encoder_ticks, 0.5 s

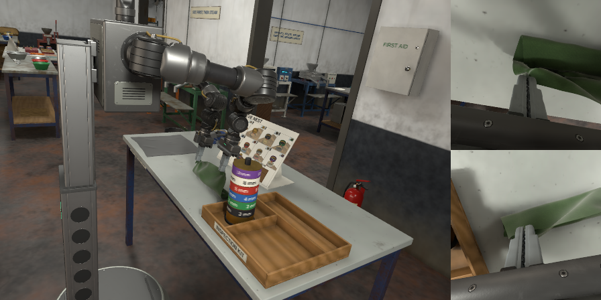R joints 83 8 -116 88 -65 6 -11, 442 -89 120, -23 0 -97, -1 100 0, 2. L joints 77 13 -114 92 -66 -1 -10, 420 118 86, -21 0 -98, 3 -100 0, 2. Torso joints 885. Base. Camera -175 -1183 654, 47 82 -34, 88 -45 12
2987,2143,733,3052,1304,2118,1927,2,2925,2200,750,3090,1301,2035,1935,2,885,0,0,2048

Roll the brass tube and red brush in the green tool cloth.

2968,2089,692,2863,1313,2207,1785,2,2915,2169,741,2949,1308,2107,1852,2,885,0,0,2048
